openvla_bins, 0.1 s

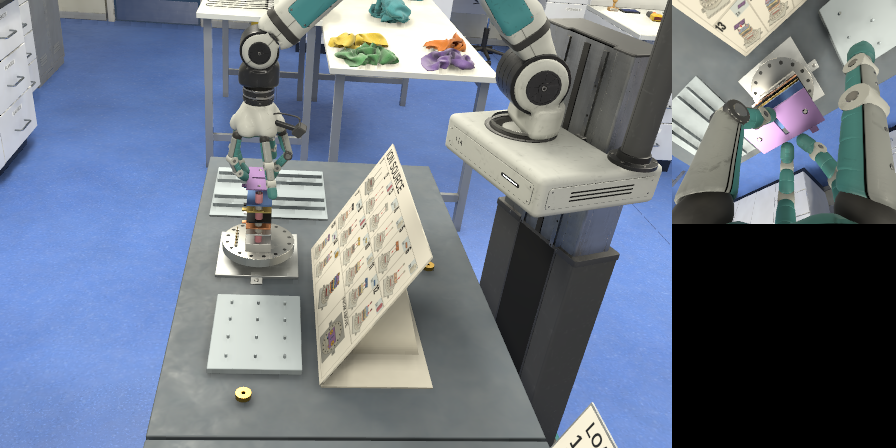R -158 -104 1340, -8 86 50, -100 -4 -9, 38, tips 0 -29 146, 100 -33 140, 12 23 145, -11 23 146, -90 -29 145. Base. Camera 793, 8 -86 -50

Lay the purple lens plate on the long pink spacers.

128 129 129 128 128 128 38 128 128 128 128 128 128 128 128 128 128 128 128 128 128 128 128 128 128
